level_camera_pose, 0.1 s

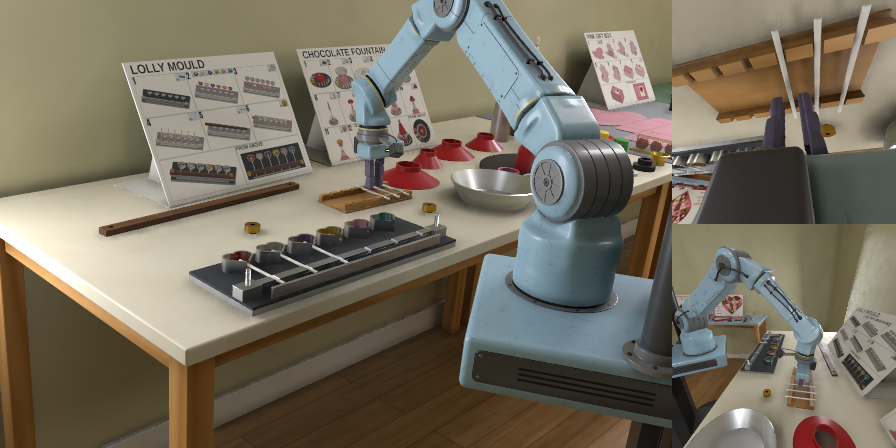R 111 481 1609, 6 100 -7, 75 0 66, 15. Base. Camera 1303, 2 34 94, 100 -7 0
R528620652506600493575500566015 B500500500

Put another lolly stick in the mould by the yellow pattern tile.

R528624652
